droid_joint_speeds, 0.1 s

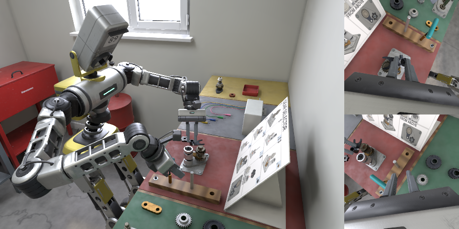R joints 73 58 -61 102 -91 72 -7, 521 -213 150, 38 42 -82, 74 -67 0, 26. L joints 70 26 -60 96 -102 77 -8, 495 -6 127, 20 -54 -82, -94 -34 -1, 17. Torso joints 410. Camera 744 -725 680, -36 79 -50, 91 40 -3

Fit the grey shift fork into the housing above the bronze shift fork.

[0.00, 0.00, 0.00, 0.00, 0.00, 0.00, 0.00, 0.77, -0.11, 0.24, 0.13, 0.04, 0.72, 0.32, -1.28, 1.00, 0.000]
